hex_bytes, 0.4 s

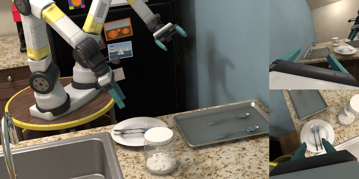R -131 814 1653, 41 91 0, 0 0 -100, 64. L 130 735 2113, 34 7 -94, -86 43 -28, 110. Camera 976, -4 42 91, 100 9 0

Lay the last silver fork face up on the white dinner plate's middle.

7F17D176B7ED7ED80400A800800801800800800000
